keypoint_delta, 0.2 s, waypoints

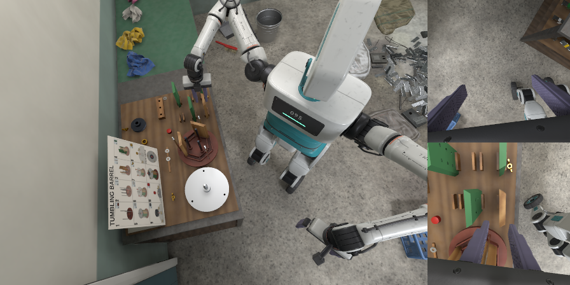R -155 957 665, -1 100 0, 100 1 6, 38. L 290 923 2, 0 100 0, -76 0 65, 128. Base. Camera 1163, -9 91 40, 100 10 0

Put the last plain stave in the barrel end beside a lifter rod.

R503514509502500491500500507 L501500500499500500499500500 B500500500
